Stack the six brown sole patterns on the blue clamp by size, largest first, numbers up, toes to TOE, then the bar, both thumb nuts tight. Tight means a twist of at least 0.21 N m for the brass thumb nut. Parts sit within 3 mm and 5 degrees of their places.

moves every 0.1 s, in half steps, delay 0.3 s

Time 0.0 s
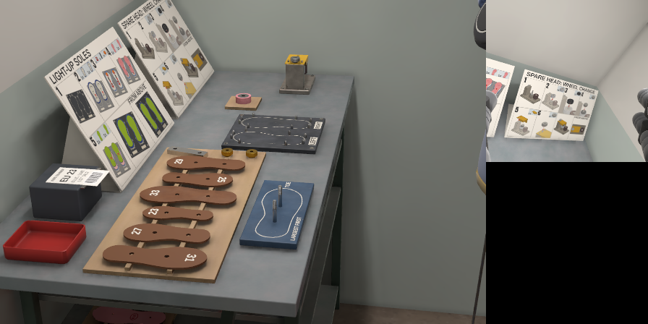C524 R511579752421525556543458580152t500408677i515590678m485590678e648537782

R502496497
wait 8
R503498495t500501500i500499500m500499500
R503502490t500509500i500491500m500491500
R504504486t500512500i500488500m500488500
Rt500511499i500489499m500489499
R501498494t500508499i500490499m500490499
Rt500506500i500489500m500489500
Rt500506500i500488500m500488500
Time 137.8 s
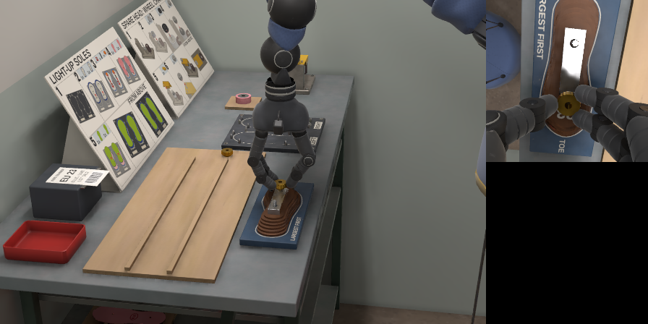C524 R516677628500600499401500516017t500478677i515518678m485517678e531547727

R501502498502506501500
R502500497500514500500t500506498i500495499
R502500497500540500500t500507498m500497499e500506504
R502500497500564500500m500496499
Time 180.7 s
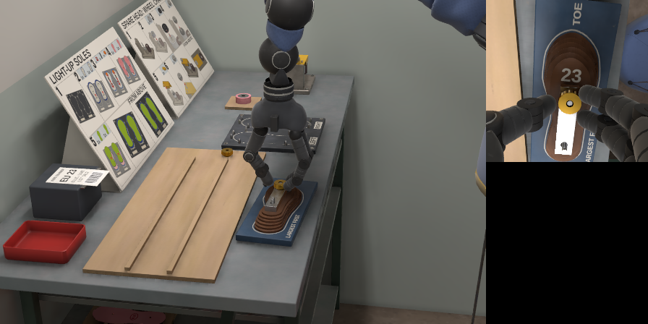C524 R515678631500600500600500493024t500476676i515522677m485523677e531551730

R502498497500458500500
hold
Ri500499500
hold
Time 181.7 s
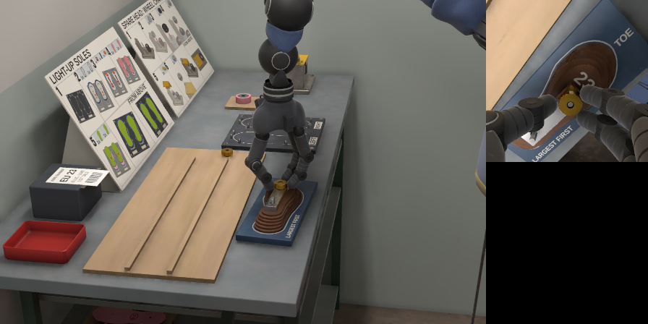C524 R515679631500600500591500542022t500478677i515525678m485521678e531550729

Rt500513494i500489497m500489495
Rt500519491i500485495m500484493
R503498499500502500500i500488496
R503496499502512497500t500519491i500487495m500484494
R500498500503526495500
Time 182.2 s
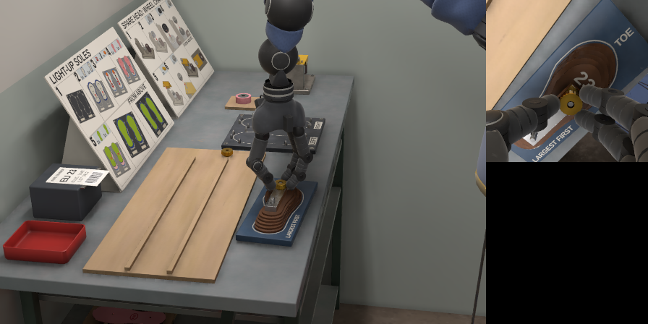C524 R515679631500600500591500542017t500481677i515522677m485520678e531550729

R500498500504544493500
R501498503501558494500
R502498504500560496500e503514515
R504498505501554498500
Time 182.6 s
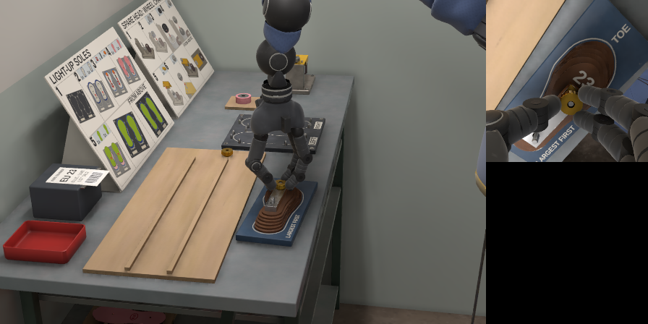C524 R515679631503600501595497530015t500482676i515522677m485518677e530551728

R504498500500542500500
R503498499500532500500
R504498498500520500500i500491497
hold
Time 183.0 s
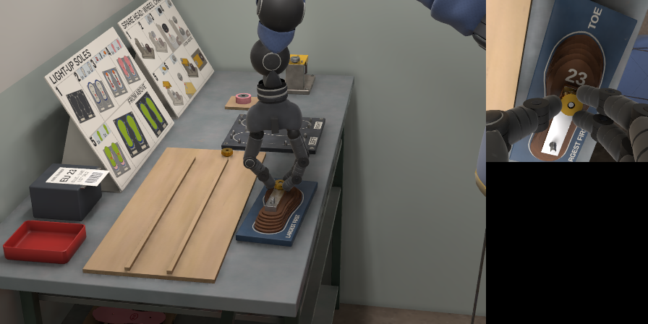C524 R515679631505600500600495492013t500483675i515519676m485518677e530553731

hold
R504498498500510500500
R504498498500520500500
R504498498500532500500e504506509
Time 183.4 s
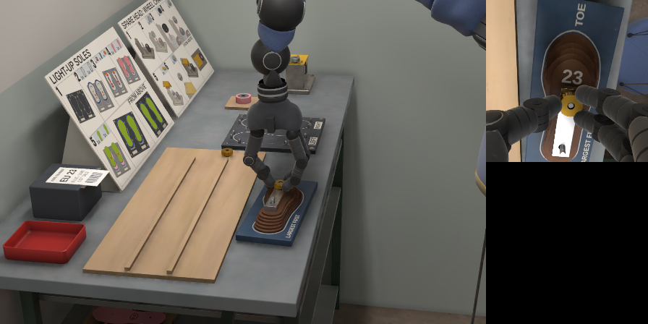C524 R515679632505600499598495481013t500483675i515518676m485519678e531554732

R504498498500542500500
R504498498500542500500m500483493
R504498498500534500500
R504498498500522500500
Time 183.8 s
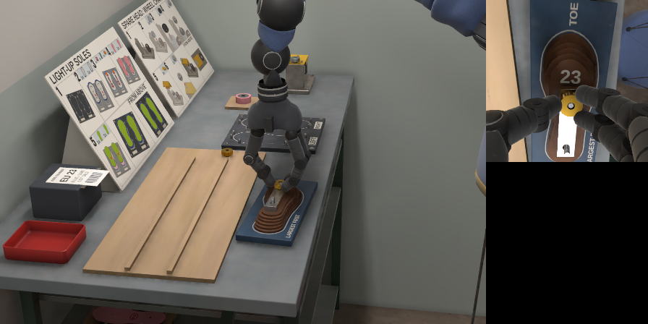C524 R515679632505600498594495466013t500483675i515518676m485519678e531555733

hold
hold
R503498495500510500500
R502498497500520500500
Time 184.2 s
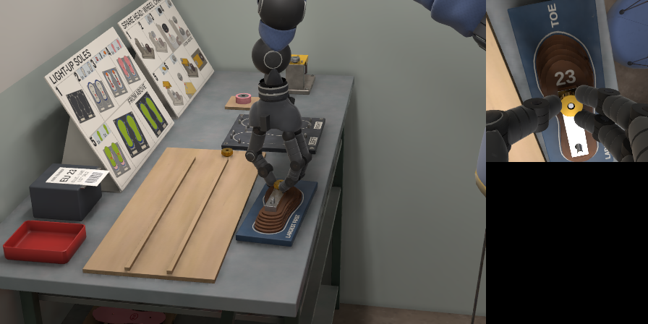C524 R515679632505600497586494449013t500483675i515518676m485519678e531556734

R502498497500534500500e502504508
R504498498502542501500
R504496498501542503500
R503496495502536504500
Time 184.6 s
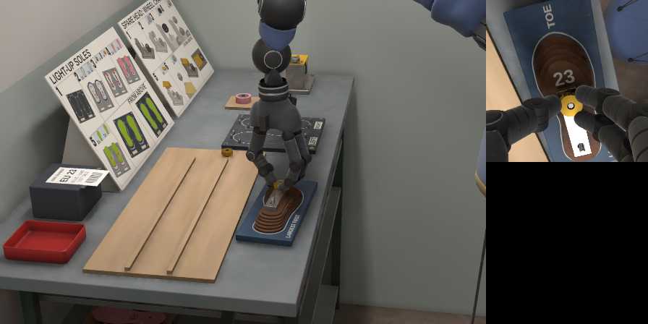C524 R515679632505600497583494444013t500483675i515518676m485519678e531556734

hold
R501496494502510501500
Ri500493498m500482493
hold
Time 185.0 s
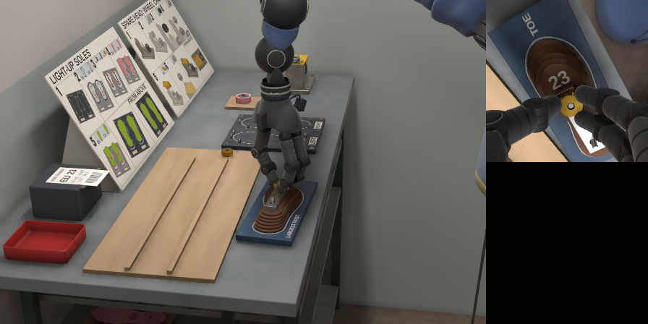C524 R515679632502600497564497424014t500482676i515518676m485519678e531556734

Rt500514494i500495498m500486495
Rt500505498i500498499m500495498
Rt500499500i500501500m500501500
Rt500498500i500502500m500502500
Rt500498500i500504500m500503500
Rt500497500i500505500m500504500
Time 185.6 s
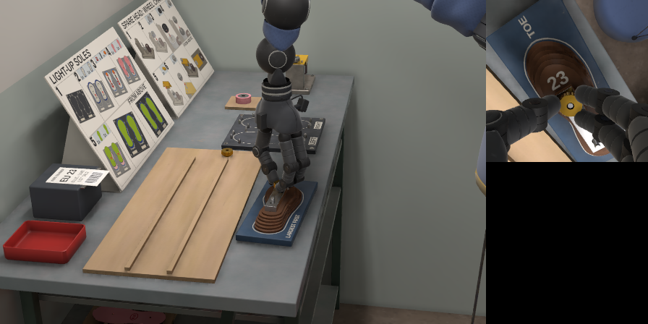C524 R515679632502600498563497423016t500480676i515518676m485520678e531556734

R501498498t500493500i500508501m500505500
Ri500508501
Ri500505501
Ri500500501
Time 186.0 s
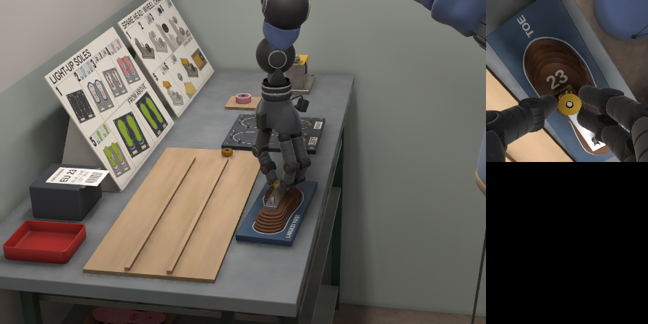C524 R515679632502600498563497422024t500477676i515523676m485524678e531556734

hold
R501496498
R501494498
R503484499
R502474501500498500500
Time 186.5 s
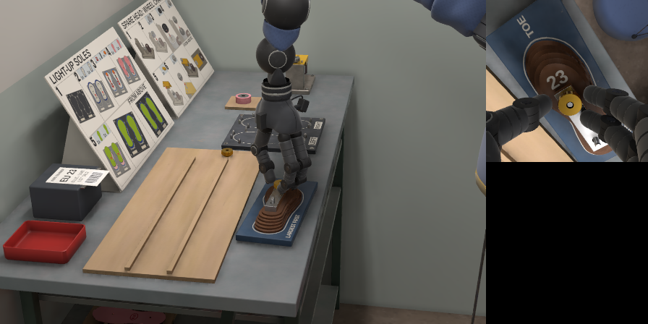C524 R515679632502600498562497422033t500472676i515527678m485526678e531556734

R496462514501492503500e525482521
R490456533501480505500e535480535
R480468562502460508500e547494555
R472488588506440510500e551510571
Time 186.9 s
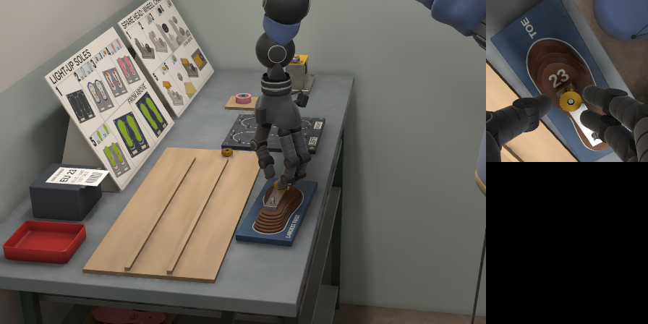C524 R514674633502600498564497423032t500472676i515527678m485526678e534554736

R468502599508428514500e553522572
R468506595512424516500e550524569
R469508589514424515500e548526565
R470510587517424515500e547530562
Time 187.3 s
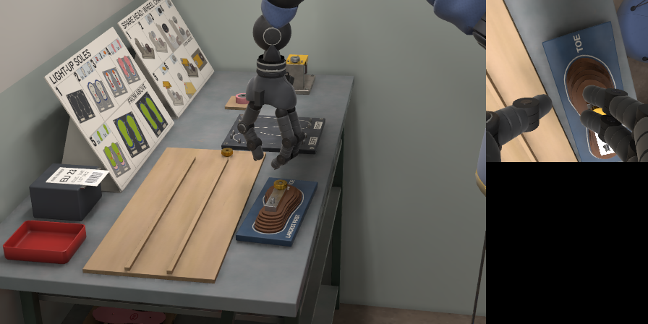C524 R509671650495600499588504453032t500472676i515527678m485526678e544554749

R470508587519424516500e550532561
R471508590520424514500e555538564
R471510590522424513500e556542563
R471510590522428513500e560544560
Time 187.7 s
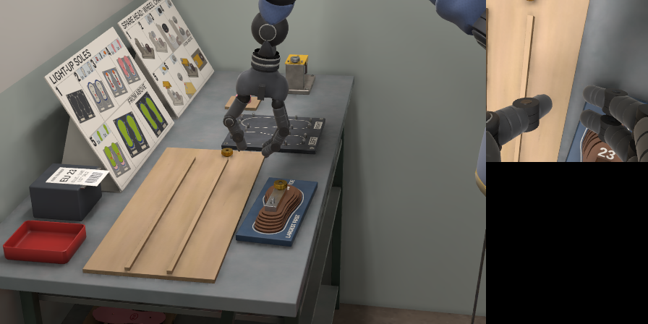C524 R502673669484599503598516507032t500472676i515527678m485526678e555559762

R470508587523434511500
R473506579520446509500
R476506565517458507500
R485504547513472505500
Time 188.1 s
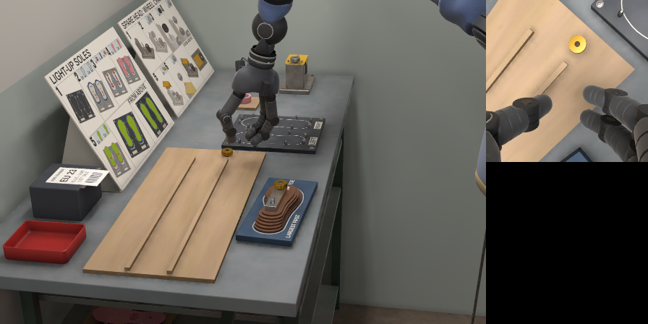C524 R496675686475597505583519552032t500472676i515527678m485526678e564565771

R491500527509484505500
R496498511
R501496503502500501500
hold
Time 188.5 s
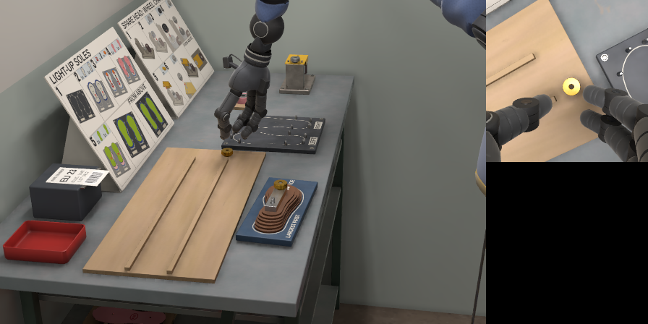C524 R491677699469595508564515576032t500472676i515527678m485526678e574575781

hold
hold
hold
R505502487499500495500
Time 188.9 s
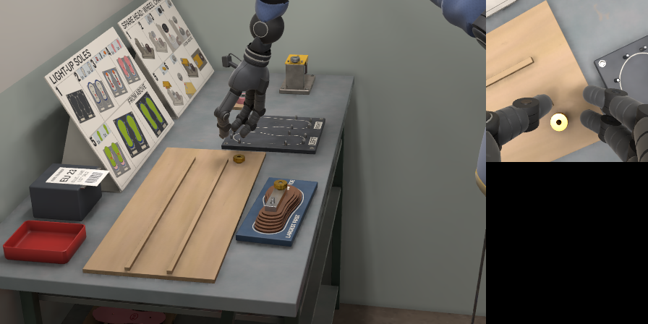C524 R491677700469595508564514576032t500472676i515527678m485526678e574575781

R510506476497500489500
R513512461494502478500e465478473
R516516452492502470500e454474464
R516530452491502464500e445484459
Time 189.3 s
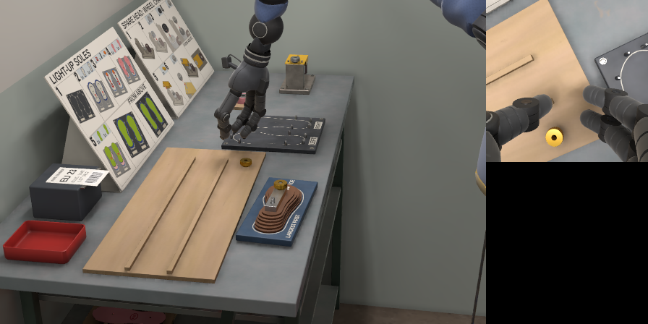C524 R491678698471595507564513576032t500472676i515527678m485526678e573574780

R515542458489502463500e444498461
R510536476492502474500
R505522491
R504512500
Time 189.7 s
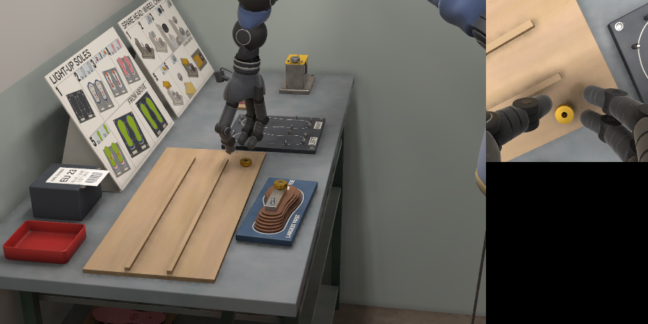C524 R495683689492600502567504574032t500472676i515527678m485526678e563569772

R504510500
R502508497
R502506497
hold
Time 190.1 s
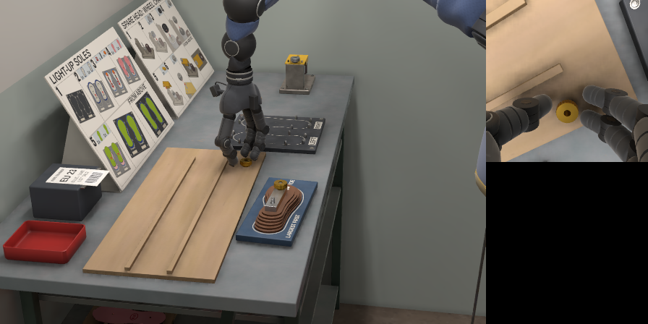C524 R496689687500600500568500574032t500472676i515527678m485526678e558570769

R503500499
Rm500501501
hold
hold
R501494498i500501501
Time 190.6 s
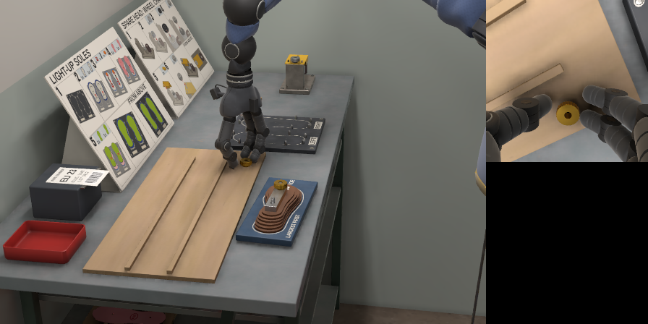C524 R496690687500600500568500574032t500471676i515527678m485526678e558571769

R503488499m500502501
R504476498
R505470496m500500499
R510480487
R515496483
R511508485
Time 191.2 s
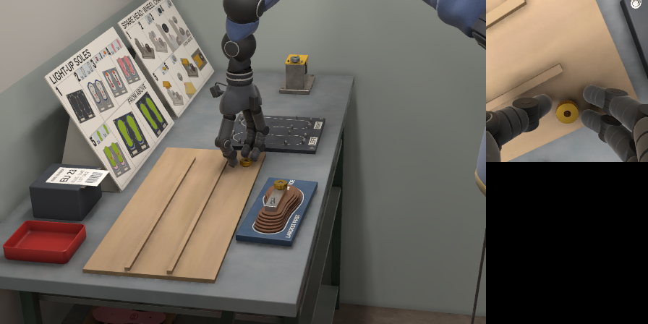C524 R496687687500600500568500574034t500471676i515528679m485528679e559570770

R504512493
R503514499
R503512499e498504499
R503508499
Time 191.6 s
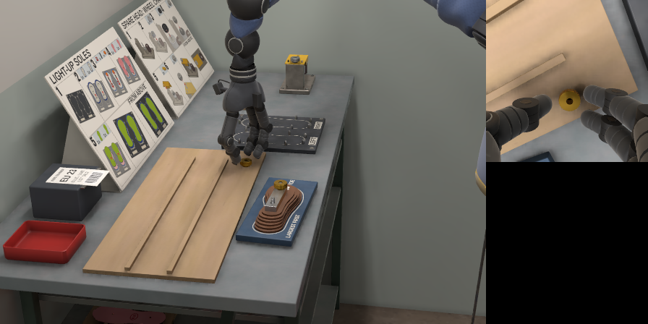C524 R497687685500600500568500574033t500471676i515528679m485527678e558570769

R502502497
R504502498i500499499
hold
Rm500500501
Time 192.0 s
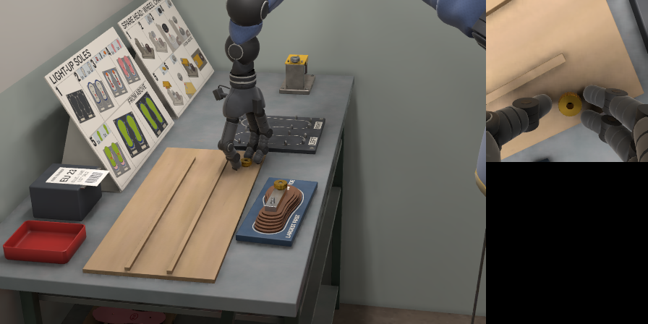C524 R497690685500600500568500574033t500471676i515528679m485527678e557570768

Rm500501500
Rt500503500i500498500m500498500
Rt500506498i500496499m500496499
Rt500507498i500494499m500495499
R503502499t500506498m500495499
R501504498i500496499
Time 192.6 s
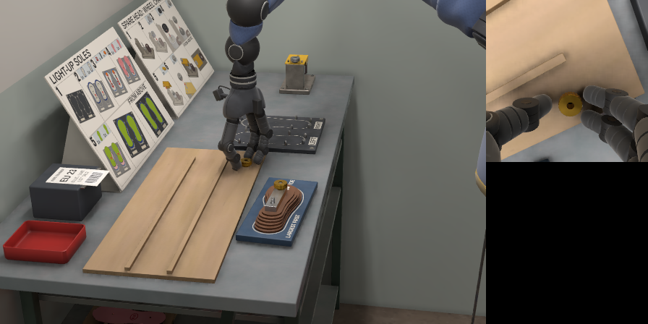C524 R497690685500600500568500574033t500472676i515527678m485527678e557570768

Rt500503500i500497500m500496500
R501500498i500497500
R501492498i500497500
R501480498t500503500i500496500m500497500
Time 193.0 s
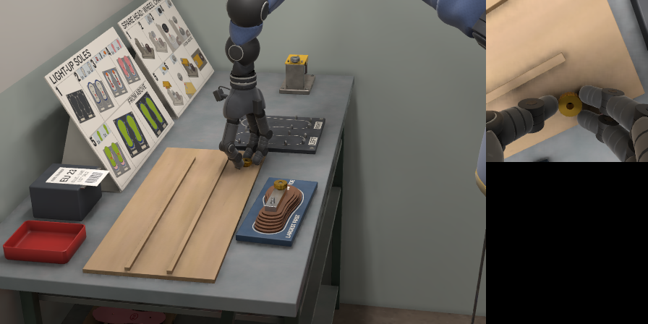C524 R498690685500600500568500574021t500479674i515522676m485523676e557570768

R503464499500496500500i500496499
R504448498500490500500t500504499i500496499m500497499
R505434491500474500500i500496499m500496499e513474501
R507426481500456500500t500505498e510464494
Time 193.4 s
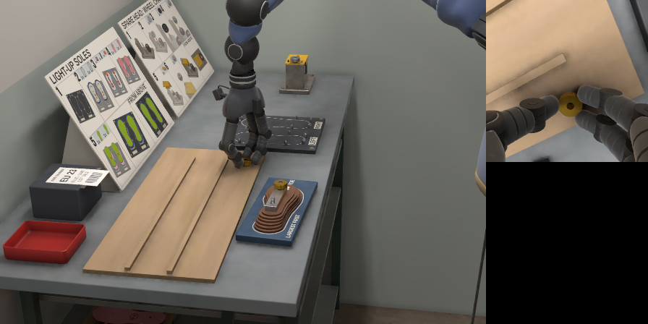C524 R497689685500600500568500574018t500480675i515521677m485520677e557570768

R512434456502436501500t500505499e492456474
R518448429503424499500
R522470411501416498500i500496499
R522488406501414498500i500495499e455468446
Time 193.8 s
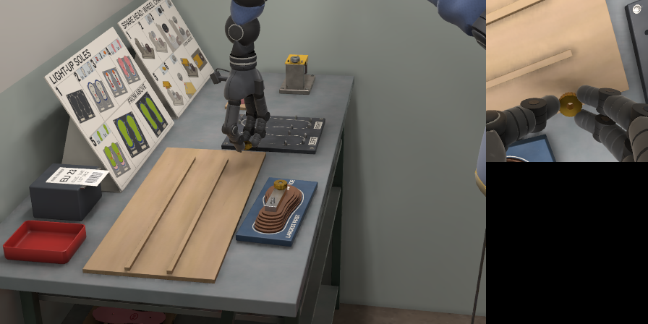C524 R498677683500600499553501585016t500481675i515520677m485520677e560564768

R524498407500412500500t500505498e455470442
R523498409498412499500e458472441
R526498408498412499500e458476441
R523498409498414499500e457478435
